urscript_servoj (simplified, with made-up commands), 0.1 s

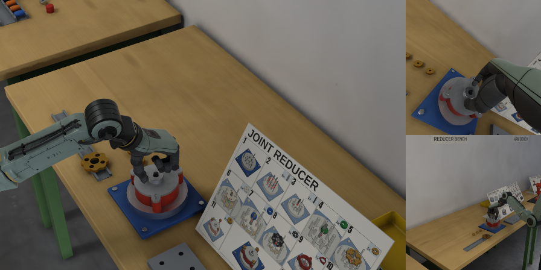R joints -21 12 101 11 -78 -18, 579 256 921, -1 -1 -100, 76 65 -1, 27, tips 20 25 149, 19 88 150, 8 53 89, -13 48 80. Torso joints 730. Base. Camera 845 -795 1975, -11 75 -66, 99 14 0
servoj([-0.3706, 0.2070, 1.7632, 0.1994, -1.3624, -0.3125])
rq_move(196)
set_thumb([0.020, 0.025, 0.149])
set_index([0.019, 0.088, 0.150])
set_middle([0.008, 0.053, 0.089])
set_ring([-0.013, 0.048, 0.080])
set_torso([0.730])
set_base([0.000, 0.000, 0.0000])

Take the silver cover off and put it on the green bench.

servoj([-0.3708, 0.2003, 1.7468, 0.2003, -1.3370, -0.3170])
set_middle([0.008, 0.052, 0.089])
set_base([0.000, 0.000, -0.0006])
